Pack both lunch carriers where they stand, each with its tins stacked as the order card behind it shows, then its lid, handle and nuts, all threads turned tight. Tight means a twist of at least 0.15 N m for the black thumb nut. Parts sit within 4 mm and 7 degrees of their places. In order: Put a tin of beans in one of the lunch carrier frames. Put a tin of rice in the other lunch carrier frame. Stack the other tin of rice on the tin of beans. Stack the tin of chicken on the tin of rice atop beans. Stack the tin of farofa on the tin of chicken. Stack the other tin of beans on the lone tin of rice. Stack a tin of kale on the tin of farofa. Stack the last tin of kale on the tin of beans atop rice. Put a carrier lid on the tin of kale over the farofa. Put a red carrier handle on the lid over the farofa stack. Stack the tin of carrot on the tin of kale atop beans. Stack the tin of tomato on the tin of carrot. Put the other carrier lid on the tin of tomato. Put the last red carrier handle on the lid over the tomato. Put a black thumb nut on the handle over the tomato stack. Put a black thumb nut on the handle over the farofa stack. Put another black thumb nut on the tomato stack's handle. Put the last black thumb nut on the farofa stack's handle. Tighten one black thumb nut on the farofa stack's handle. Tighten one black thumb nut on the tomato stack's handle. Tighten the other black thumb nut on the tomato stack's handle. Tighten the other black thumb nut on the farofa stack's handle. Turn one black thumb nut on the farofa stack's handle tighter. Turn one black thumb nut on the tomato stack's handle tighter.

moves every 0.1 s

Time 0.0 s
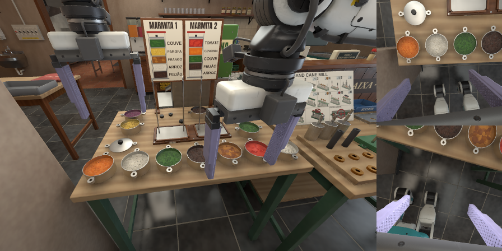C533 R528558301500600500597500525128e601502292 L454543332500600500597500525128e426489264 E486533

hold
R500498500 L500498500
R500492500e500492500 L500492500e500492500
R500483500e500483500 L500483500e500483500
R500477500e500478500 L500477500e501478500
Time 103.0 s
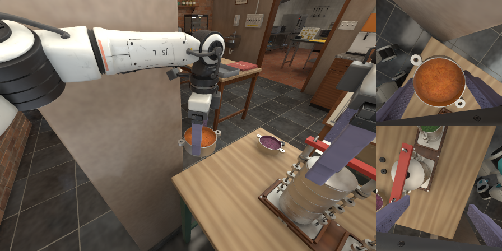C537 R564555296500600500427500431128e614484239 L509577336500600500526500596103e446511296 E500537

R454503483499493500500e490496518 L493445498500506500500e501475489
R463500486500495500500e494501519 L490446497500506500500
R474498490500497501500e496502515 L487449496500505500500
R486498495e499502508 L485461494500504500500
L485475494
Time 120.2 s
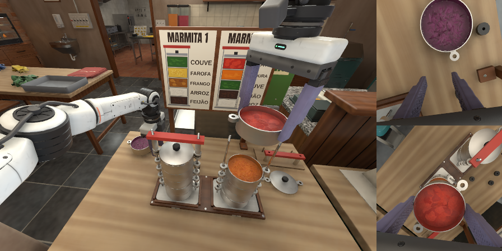C537 R542549317500600500452500588103e600489269 L465624367500600500526500597055e433541300 E500537

hold
hold
hold
hold
hold
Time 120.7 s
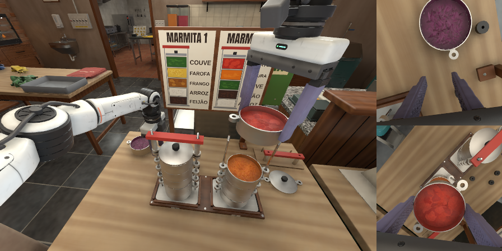C537 R543549317500600500452500588103e600489269 L465624367500600500526500597055e433541300 E500537

R501510502
R501521504
R501526504
R501526502
R500522500e505509505
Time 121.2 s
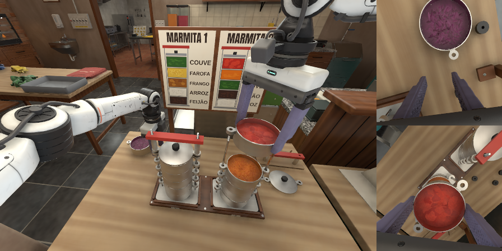C537 R543561319500600500452500588103e601491271 L465624367500600500526500597055e433541300 E500537

R500519500
R500526500
R500537500
R500542500e503514509
R500540500e502516510
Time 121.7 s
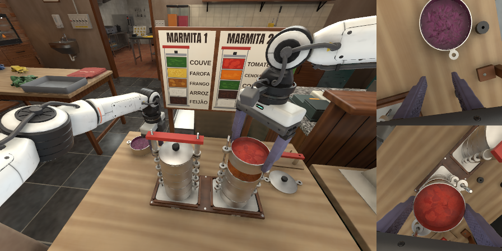C537 R543580319500600500452500588103e603497275 L465624367500600500526500597055e433541300 E500537

R500529500
R500516499
R500506499
hold
R500501500
hold
R500501500500500500525
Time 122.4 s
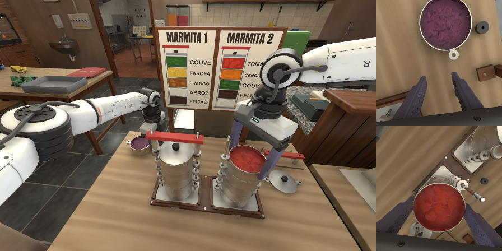C537 R543586319500600500452500588103e603500277 L465624367500600500526500597055e433541300 E500537

hold
hold
hold
R500498500
R500490500
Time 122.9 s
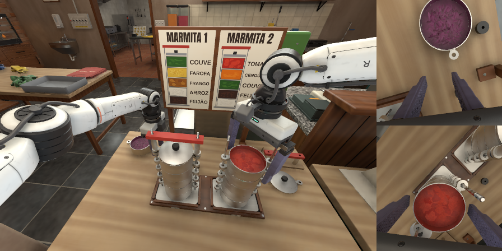C537 R543585319500600500452500588128e603500277 L465624367500600500526500597055e433541300 E500537

R500480500
R500466500
R501455500500499500460e501488490
R508453498500498500460e506491488
R517459495500497500460
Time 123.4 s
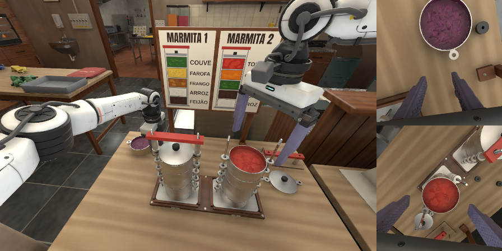C537 R546565318500600500450500587128e604495272 L465624367500600500526500597055e434541300 E500537

R531468492500495500500
R543477489500494500500
R550488487499493500460e532514474
R552495487499493499465e532519475
R552501487500493499500e530522474
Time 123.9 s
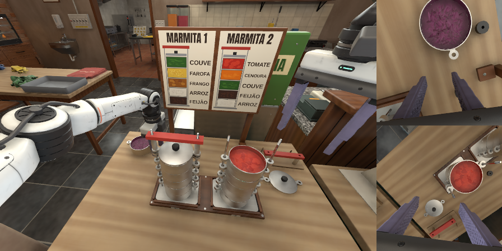C537 R570556312499600500440499580088e618499258 L465624367500600500526500597055e433541300 E500537

R552505487500493499500e528525473
R552510487499493499500e525527474
R551514488499493499500e522529475
R547521488500494499500e520532476
R541526490500494499500
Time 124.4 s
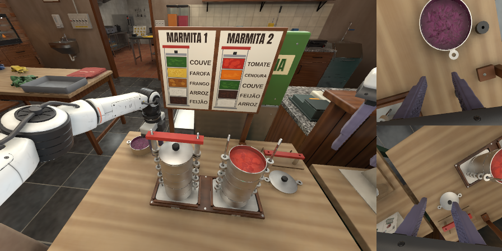C537 R597564305499600501430499571054e632515243 L465624367500600500526500597055e433541300 E500537

R528528493500496499500
R515525497500498499500
R505515499
R501505500500499499500
R500500500
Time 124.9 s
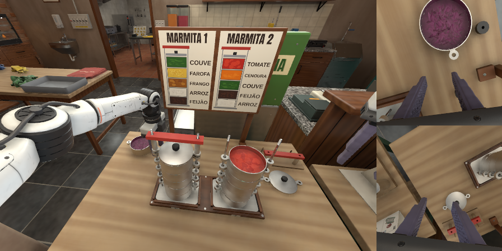C537 R603572304500600501427500569054e636523238 L465624367500600500526500597055e433541300 E500537

hold
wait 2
R503500500500501500500
R506500499500502500500
R509501499500502500500
R511502499501503501500
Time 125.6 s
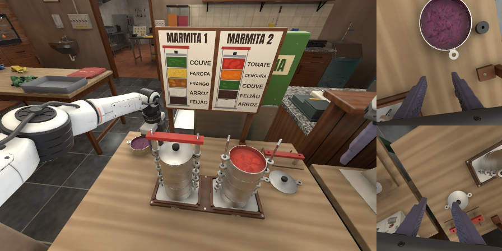C537 R605573304500600501429500570054e636524238 L465624367500600500526500597055e433541300 E500537

R513503499501504501500e502504491
R515504498501504501500e502503490
R517504498501504501500e502506491
R518506497501504501500e502510492
R518508497500504501500e503512490
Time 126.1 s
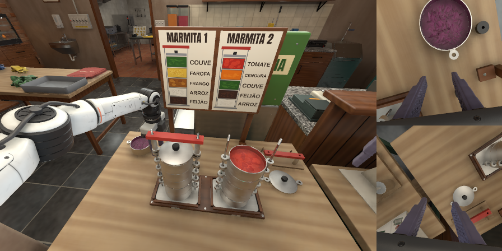C537 R614575303498600502434497575054e637528232 L465624367500600500526500597055e433541300 E500537

R516510498500504502500e502512493
R515513498500503503500e502516492
R514515499501503503500e502519495
R512516500500502503500e501517495
R508517501500501503500
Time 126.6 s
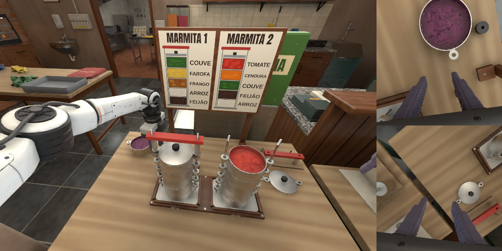C537 R622582302492600503439493579054e638537229 L465624367500600500526500597055e433541300 E500537

R504519504500500503500
R501519507500499504500
R497519509500498504500
R494518511500496503500
R491517513500495502500e494449511
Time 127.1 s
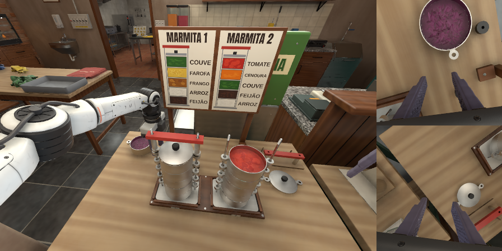C537 R621592306485599502437489577054e638535230 L465624367500600500526500597055e433541300 E500537

R489515515500494501500e491448517
R489513518500494500500
R486512519500493500500
R486508520501492500500
R486505519501492499500
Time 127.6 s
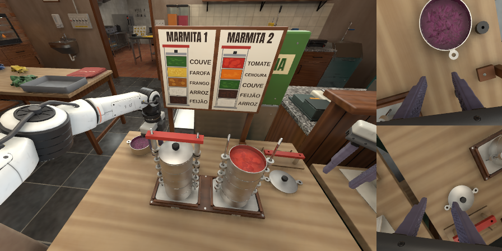C537 R614599315485599499428489568054e632515243 L465624367500600500526500597055e433541300 E500537

R486502519501492497500
R487500518501492496500
R489499517501493496500
R491497516501493496500
R492496515501494496500
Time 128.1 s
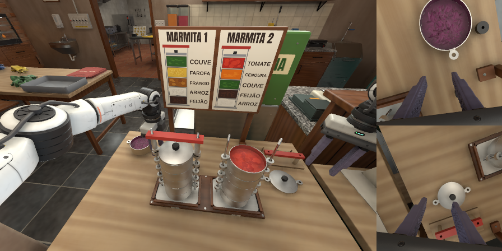C537 R608599325492600498418494557054e625508255 L465624367500600500526500597055e433541300 E500537

R494496513501495496500
R495495511501495496500
R497495509501496497500
R498496507501497497500
R498497505501498498500
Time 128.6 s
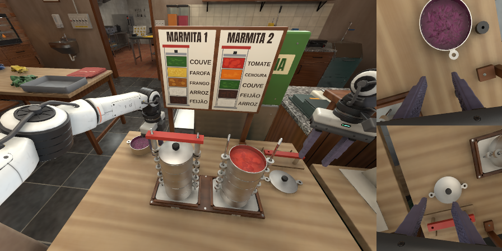C537 R606596331499600500413499550054e620505261 L465624367500600500526500597055e433541300 E500537

R499498503
R500499501500500499500
R500500500
hold
hold
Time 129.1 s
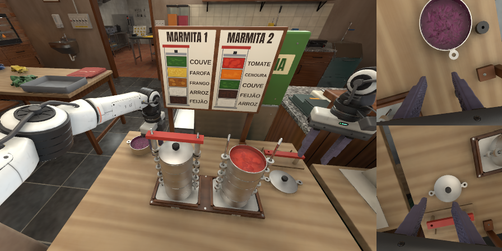C537 R605596331500600500413500549054e620504262 L465624367500600500526500597055e433541300 E500537

R497509501500497501500
R494518502500493501500
R492528503500488500500
R490534503501484500500
R490537503501482500500
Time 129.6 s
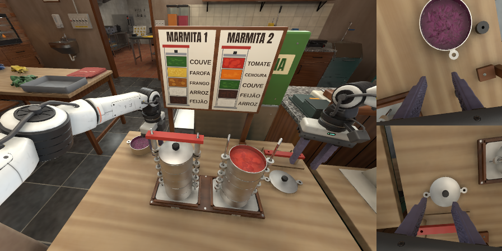C537 R602607332500600500406500534055e619508266 L465624367500600500526500597055e433541300 E500537

R490536503500482500500
R491531503500485500500
R492525502501489500500
R496514501
hold
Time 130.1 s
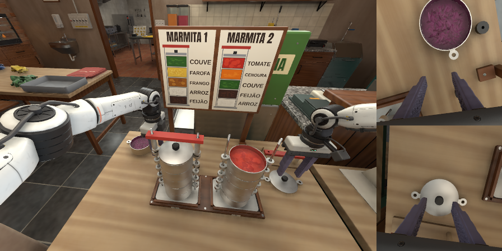C537 R597622333500600500401500510054e616514273 L465624367500600500526500597055e433541300 E500537

R500500500500500500500
hold
R500502500
R500510500
R500519500
R500522500
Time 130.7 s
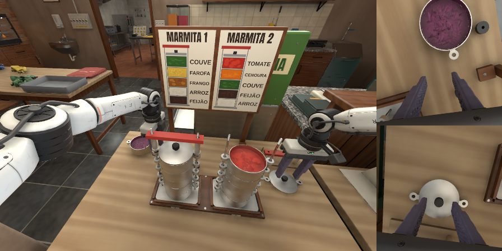C537 R597627334500600500401500510054e616516274 L465624367500600500526500597055e433541300 E500537

R500519500500500500460
R500512500
hold
R500501500
hold
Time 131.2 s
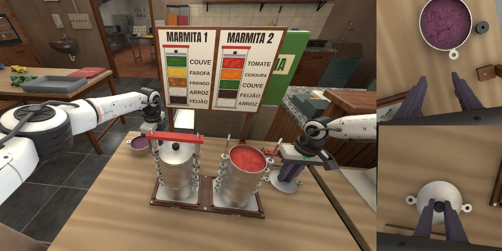C537 R597632333500600500401500510020e615519276 L465624367500600500526500597055e433541300 E500537

hold
hold
R500500500500500500490
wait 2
R500492500e504500496
R500482500e505494492
R500467500
R499456500
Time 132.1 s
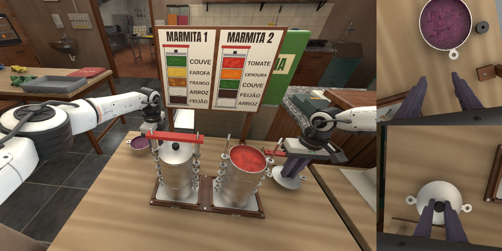C537 R597621333500600501401500510020e616516273 L465623367500600500526500597055e433541300 E500537

R498450500
R498449499
R497449498
R495449498e501483487
R493449498
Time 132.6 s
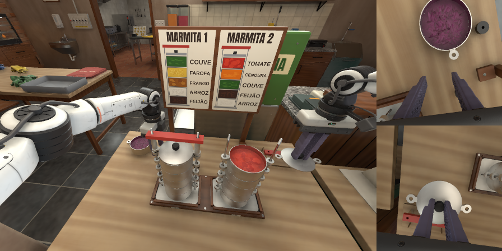C537 R595594333500600500401500510020e618505265 L465624367500600500526500597055e433541300 E500537

R492449497
R490449496
R487450496
R483452495
R479454493
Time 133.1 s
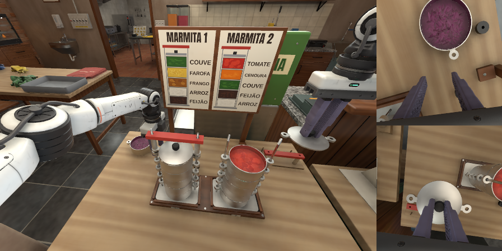C537 R588566330500600500401500510020e614494260 L465624367500600500526500597055e433541300 E500537

R474457492e489486496
R468462490e492492500
R463470488e491493502
R458477486e490494505
R453486485e489495507
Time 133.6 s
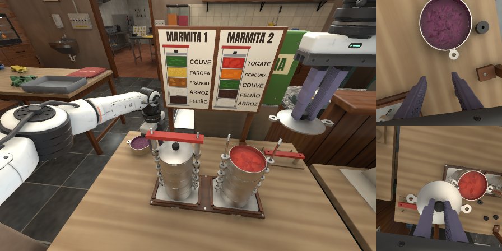C537 R568549324500600500401500510020e608488260 L465624367500600500526500597055e433541300 E500537

R451495485e489497510
R452504485500501501500e490502514
R455509486e491504515
R464511489e492505514
R474510492e494505512
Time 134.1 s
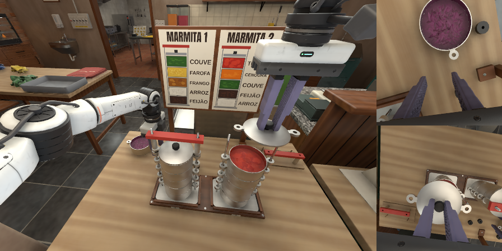C537 R545552316500600500401500511020e602488266 L465623367500600500526500597055e433541300 E500537

R487506495e498505508
hold
R500500500
hold
R500500502
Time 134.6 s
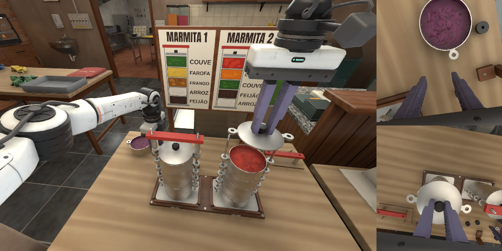C537 R543553316500600500401500511020e602490268 L465624367500600500526500597055e433541300 E500537

R500504507500498500500
R500509511500496500500
R500512508
R500514503500499500500
R500522500
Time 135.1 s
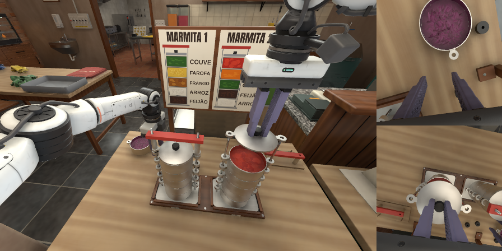C537 R543559319500600500400500507020e601491271 L465624367500600500526500597055e433541300 E500537

R500531500
R500536500e504513508
R500536500e504514509
R500528499
R499517499
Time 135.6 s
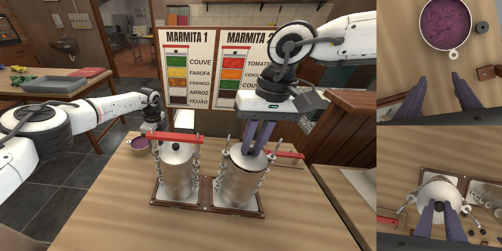C537 R543576319500600500400500507020e603497274 L465624367500600500526500597055e433541300 E500537

R500507500
hold
hold
R500500500500499500535
hold
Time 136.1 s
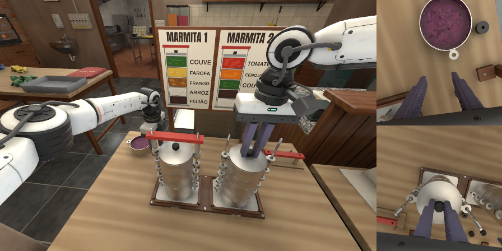C537 R543577319500600500400500507020e603497275 L465624367500600500526500597055e433541300 E500537

R500500500500500500500
R500498500500500500526
R500488500
R500476500
R501465499
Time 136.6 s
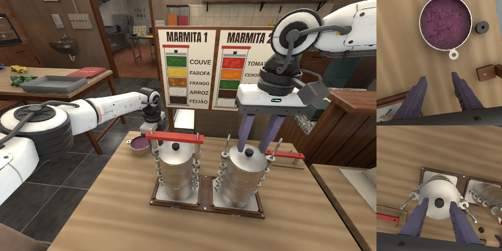C537 R543570319500600500400500507046e603495273 L465624367500600500526500597055e433541300 E500537

R504459496e501490490
R512465488500495500500
R522476479499490500500
R532487472499487500500
R539495468500485500500
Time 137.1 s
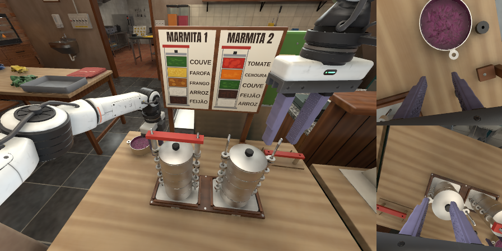C537 R554556309499600500400499491046e611494263 L465624367500600500526500597055e433541300 E500537

R543500468500486499500e538523468
R545502470499487499500e535528469
R546504473499489499500e532531468
R546505473499489499500e530535467
R547507475499489499500
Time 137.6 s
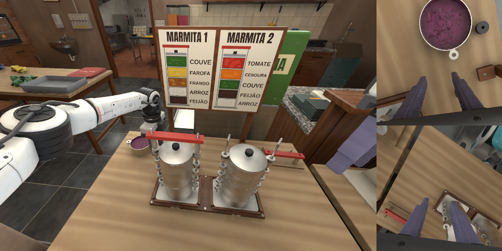C537 R579557293499600500405499468046e630510245 L465624367500600500526500597055e433541300 E500537

R546507478499490499500
R534506485499493499500
R520505492499496499500
R514503495500497499500
R513503495500497499500
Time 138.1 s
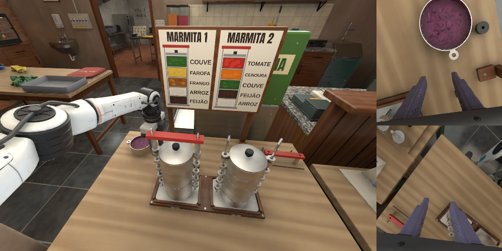C537 R593560287499600500409500458046e637524234 L465624367500600500526500597055e433541300 E500537

R513503496500497500500
R513503496499497500500
R513502496499497499500e501502491
R513503496500497499500e501500487
R513503497501497500500e501502487
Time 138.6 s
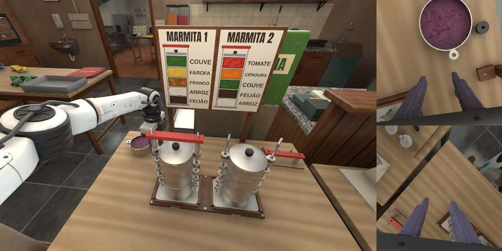C537 R600562285500600500412500453046e638528229 L465623367500600500526500597055e433541300 E500537

R512504497500497500500e501503490
R512504498500496500500e501503490
R512504498500496499500e500501492
R513504498500497499500e500499490
R513505497500497500500e499497489
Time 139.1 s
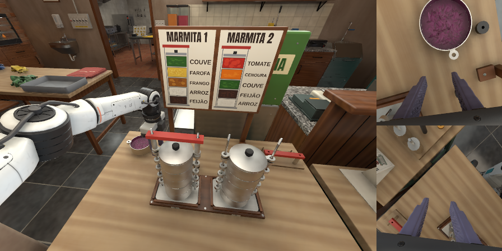C537 R607564284500600500415500447046e638529224 L465624367500600500526500597055e433541300 E500537

R512504497500496500500e499493484
R515506499500495500500
R525514505500490500500
R532522514500484500500
R527526525500482500500
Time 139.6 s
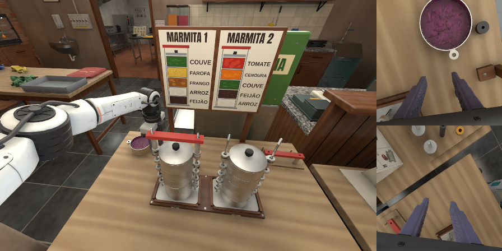C537 R619571287499600500427499431046e637525217 L465624367500600500526500597055e433541301 E500537

R516527535500482499500
R506527542500482499500
R499527546501483499500e496552554
R493526548501485500500e490538552
R489523549500486499500e487522547
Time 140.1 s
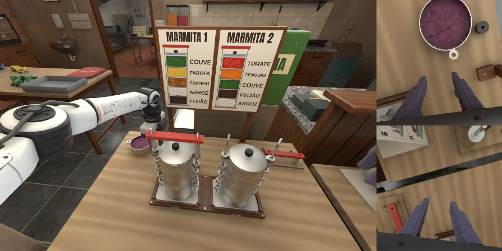C537 R620586311499600499452499412046e636546241 L465624367500600500526500597055e433541300 E500537

R486522548500487499500e486511542
R485522548501488499500e485504539
R485522548501489500500e482504539
R483522548501489500500
R482523548501489500500
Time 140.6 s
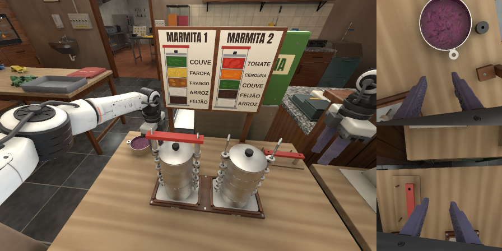C537 R613598336499600499473498404046e627551263 L465624367500600500526500597055e433541300 E500537

R482523547502490500500
R482524546502492500500
R483525542501494499500
R488524531
R494521519501499500500
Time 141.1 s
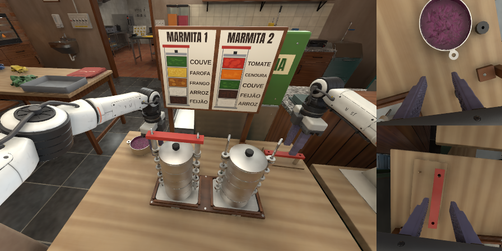C537 R606611356500600499484499401046e610553282 L465624367500600500526500597055e434541300 E500537

R498512509
hold
hold
hold
R499510500
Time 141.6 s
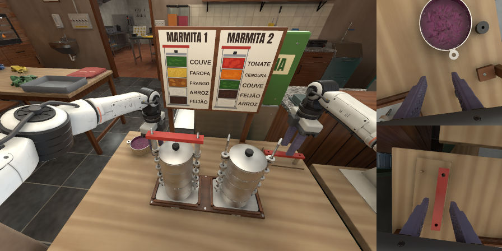C537 R605614358500600500484500401046e608554283 L465624367500600500526500597055e433541300 E500537

R499520499500499500500
R499523499
R500520500500499500469
R500512500
R500505500
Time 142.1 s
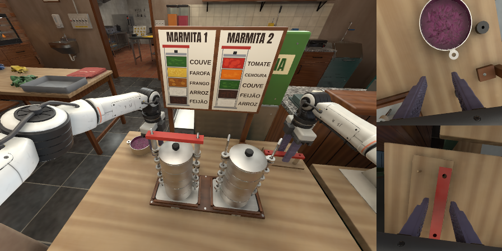C537 R605623357500600499485499401046e607558283 L465624367500600500526500597055e433541300 E500537

hold
R500500500
hold
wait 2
R500499500501500500490
hold
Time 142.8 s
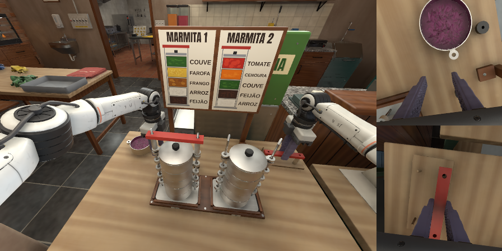C537 R605623357500600500485500401023e608558282 L465624367500600500526500597055e433541300 E500537

R500500500
hold
R500495500
R500486500
R499474499
